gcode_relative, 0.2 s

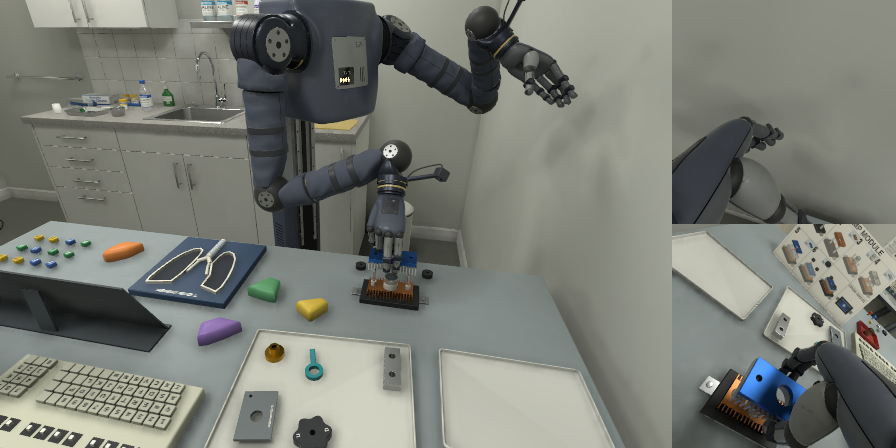R 396 -172 102, 0 0 -100, 52 -85 0, 51, tips 15 13 124, 23 79 125, 6 79 125, -10 42 56, -22 41 51. L 531 183 420, 60 -45 -66, -50 -86 13, 96, tips 15 12 123, 21 -106 124, 4 -106 125, -13 -107 122, -28 -104 102. Base. Camera 758 -741 535, -60 65 -46, 73 68 0

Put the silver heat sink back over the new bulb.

T1 G91 G1 X-0.3 Y-1.2 Z-2.6 A0.0 B0.0 C0.0 S36.3
T1 M100 (thumb) -1.0 -0.1 -0.2
T1 M100 (index) 0.7 -1.3 -0.1
T1 M100 (ring) -0.9 0.9 -0.6
T1 M100 (little) -0.4 1.0 -0.1
